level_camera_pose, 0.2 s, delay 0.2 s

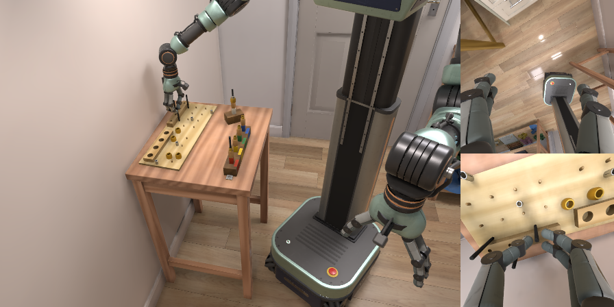R -279 774 1230, -3 100 -5, -49 -5 -87, 13, tips 0 -16 145, 12 15 147, -12 14 147. L 255 581 375, 0 100 0, -72 0 69, 126, tips 0 75 145, 12 -74 147, -12 -74 147. Base. Camera 850, -4 65 76, 100 6 0
R430694557497600495451495413013t500500500i500500500m500500500 L564645344500600500428500569126t500500500i500500500m500500500 B500500500

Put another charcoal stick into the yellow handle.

R430694558497600495451495413003t500504500i500494500m500494500
